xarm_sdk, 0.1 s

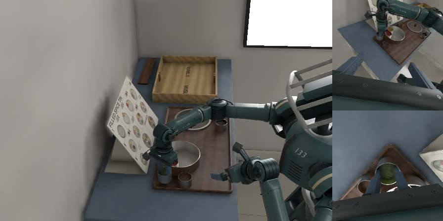R 591 -158 73, 0 0 -100, 71 -70 0, 31. L 388 104 305, 35 -72 -60, -90 -44 0, 110. Base. Camera 661 1112 1257, -6 -82 -57, -100 9 -3
right.set_servo_cartesian([590.9, -157.6, 72.8, 179.8, 0.1, 45.3])
right.set_gripper_position(240)
left.set_servo_cartesian([388.2, 103.9, 305.0, 179.6, -52.8, -63.4])
left.set_gripper_position(850)
base.move(0.0, 0.0, 0.0)

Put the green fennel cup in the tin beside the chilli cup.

right.set_servo_cartesian([579.2, -165.5, 116.8, 179.9, 0.2, 45.3])
right.set_gripper_position(267)
left.set_servo_cartesian([387.7, 104.1, 304.9, 179.6, -52.8, -63.5])
base.move(-0.2, 0.0, 0.0)
